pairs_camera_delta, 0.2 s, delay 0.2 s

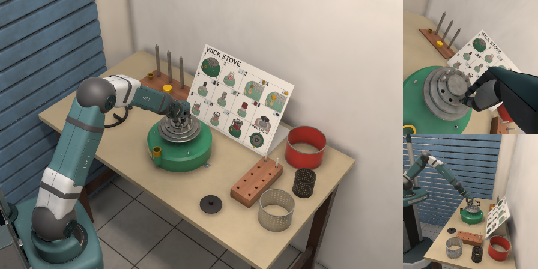R -73 -37 1823, 3 68 74, 52 -64 57, 0, tips 16 37 124, 16 55 125, 6 44 67. Base. Camera 1427, 0 -71 -70

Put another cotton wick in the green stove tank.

position x=-1 y=+9 z=+10 rotation rx=+0.1 ry=+0.1 rz=+0.0 thumb thumb_x=+0 thumb_y=-2 thumb_z=+0 index index_x=+0 index_y=+2 index_z=+0 middle middle_x=+0 middle_y=+0 middle_z=+0
